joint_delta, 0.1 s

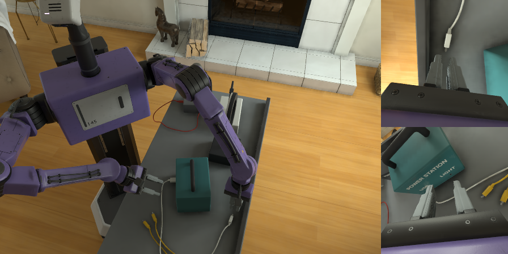R joints 104 28 56 126 31 30 84, 389 68 118, 26 67 -70, 69 -63 -35, 36. L joints 122 1 -14 87 49 -41 101, 564 308 53, 12 -15 -98, -77 -64 0, 15. Torso joints 744. Base. Camera 984 -71 1140, -59 29 -75, 46 89 -2

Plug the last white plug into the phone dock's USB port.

L458504512474501523487500
